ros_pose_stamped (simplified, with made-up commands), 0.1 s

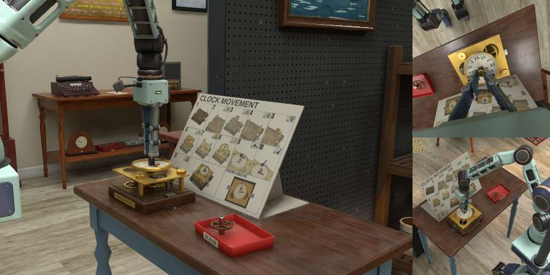R 485 186 143, 0 1 -100, 3 100 1, 17. Base. Camera -32 -847 395, 55 81 -19, 83 -56 1
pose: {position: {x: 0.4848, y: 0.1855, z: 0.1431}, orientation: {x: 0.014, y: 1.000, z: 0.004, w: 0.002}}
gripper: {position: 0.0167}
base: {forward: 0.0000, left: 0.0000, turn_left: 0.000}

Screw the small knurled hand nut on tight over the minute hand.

pose: {position: {x: 0.4847, y: 0.1853, z: 0.1373}, orientation: {x: 0.014, y: 1.000, z: 0.004, w: 0.002}}
gripper: {position: 0.0120}
base: {forward: -0.0001, left: -0.0001, turn_left: 0.000}
